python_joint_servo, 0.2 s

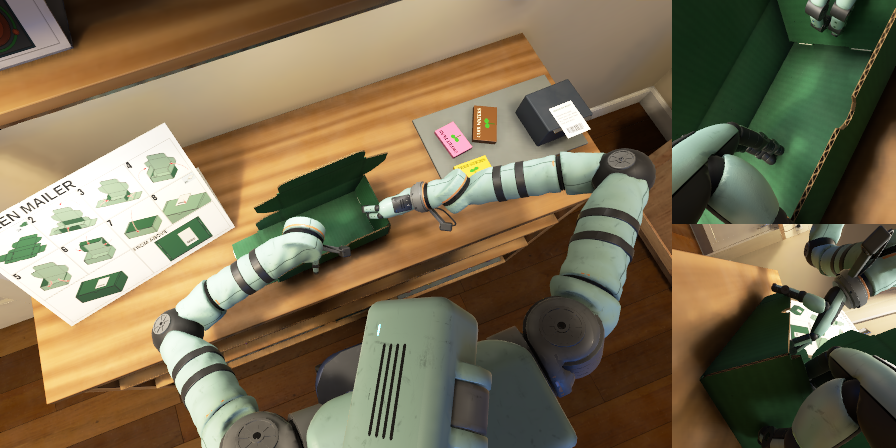R joints 78 71 -96 117 21 1 24, 459 -105 857, 44 29 -85, -3 95 31, 17, tips 11 23 103, 18 53 104, 3 53 103. L joints 60 37 -55 116 90 -121 106, 415 60 851, -32 9 -94, -92 22 33, 81, tips 12 11 103, 18 -89 104, 4 -89 105. Torso joints 214. Base. Camera 132 82 1826, 32 -9 -94, -34 -94 -3
right.servo_j([1.363, 1.235, -1.676, 2.047, 0.368, 0.011, 0.422])
right.gripper.move(0.017)
right.move_thumb(0.011, 0.023, 0.103)
right.move_index(0.018, 0.053, 0.104)
right.move_middle(0.003, 0.053, 0.103)
left.servo_j([1.050, 0.637, -0.954, 2.027, 1.566, -2.107, 1.841])
left.gripper.move(0.081)
left.move_thumb(0.012, 0.011, 0.103)
left.move_index(0.018, -0.089, 0.104)
left.move_middle(0.004, -0.089, 0.105)
torso.move(0.214)
base.move(0.000, 0.000, 0.000)

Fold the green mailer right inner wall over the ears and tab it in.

right.servo_j([1.358, 1.223, -1.675, 2.030, 0.366, 0.017, 0.420])
right.gripper.move(0.000)
right.move_thumb(0.014, 0.045, 0.096)
right.move_index(0.017, 0.039, 0.099)
right.move_middle(0.004, 0.043, 0.101)
left.servo_j([1.037, 0.624, -0.954, 1.984, 1.588, -2.088, 1.797])
left.move_index(0.018, -0.089, 0.105)
left.move_middle(0.010, -0.108, 0.101)
torso.move(0.213)
